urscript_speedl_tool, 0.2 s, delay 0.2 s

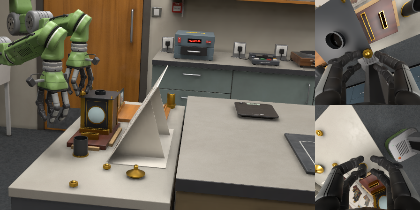R -309 400 1330, 0 100 0, -78 0 63, 14, tips 18 -15 147, 18 15 147, -18 14 146, -18 -15 147. L -276 374 1606, 0 100 0, -52 0 -85, 31, tips 18 23 147, 18 -23 147, -18 -23 147, -18 24 147. Base. Camera 543, 1 25 97, 100 -6 0

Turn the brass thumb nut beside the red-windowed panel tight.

speedl(in_tool([0.000, 0.000, 0.000, 0.00, 0.00, 0.00]), a=5) # right
rq_move(226) # right
set_thumb([0.000, 0.000, 0.000]) # right
set_index([0.000, 0.000, 0.000]) # right
set_middle([0.000, 0.000, 0.000]) # right
set_ring([0.000, 0.000, 0.000]) # right
speedl(in_tool([-0.003, 0.001, -0.001, 0.01, -0.01, -0.02]), a=5) # left
rq_move(217) # left
set_thumb([0.000, -0.001, -0.007]) # left
set_index([0.000, 0.012, -0.010]) # left
set_middle([0.000, 0.011, -0.010]) # left
set_ring([0.000, -0.012, -0.010]) # left
set_base([0.000, 0.000, 0.00])
